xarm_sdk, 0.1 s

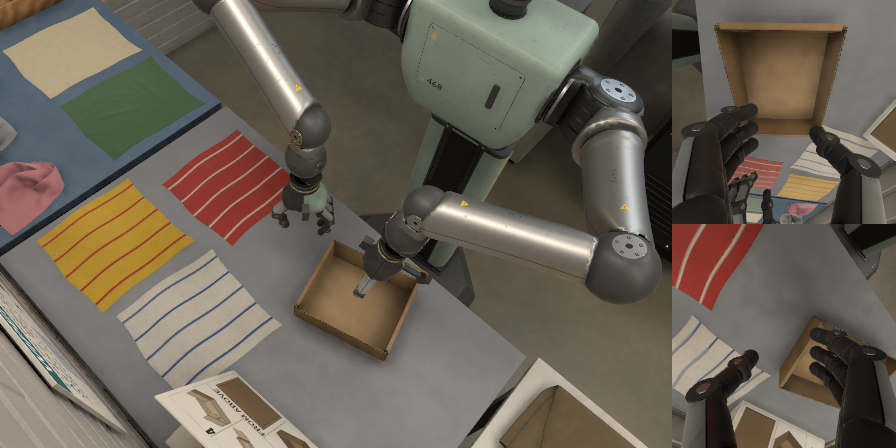R 429 -140 166, -1 1 -100, -68 74 1, 59, tips 0 -39 145, 23 38 146, 0 38 146, -23 38 146. L 450 50 180, 3 -17 -98, 99 14 1, 59, tips 0 39 145, 23 -38 146, 0 -38 147, -23 -38 147. Base. Camera 917 223 1202, -44 -25 -86, -61 78 8
right.set_servo_cartesian([429.3, -140.3, 165.8, 179.3, 0.2, -137.4])
right.set_gripper_position(399)
right.move_thumb(0.0, -39.1, 144.7)
right.move_index(23.0, 37.6, 146.4)
right.move_middle(0.0, 37.9, 146.4)
right.move_ring(-23.0, 37.5, 146.2)
left.set_servo_cartesian([449.6, 50.0, 180.1, 179.5, 10.2, 97.7])
left.set_gripper_position(397)
left.move_thumb(0.0, 39.1, 145.1)
left.move_index(23.0, -37.8, 146.4)
left.move_middle(0.0, -37.5, 146.6)
left.move_ring(-23.0, -37.8, 146.6)
base.move(0.0, 0.0, 0.0)

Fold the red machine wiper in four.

right.set_servo_cartesian([419.5, -158.7, 171.0, 179.6, -0.2, -128.4])
right.set_gripper_position(404)
right.move_thumb(0.0, -39.5, 144.8)
right.move_index(23.0, 38.0, 146.5)
right.move_middle(0.0, 38.2, 146.5)
right.move_ring(-23.0, 37.9, 146.3)
left.set_servo_cartesian([431.7, 38.2, 180.3, 179.2, 6.7, 94.1])
left.set_gripper_position(403)
left.move_thumb(0.0, 39.5, 145.1)
left.move_index(23.0, -38.2, 146.5)
left.move_middle(0.0, -38.4, 146.6)
left.move_ring(-23.0, -38.4, 146.6)
base.move(0.0, 0.1, 0.0)
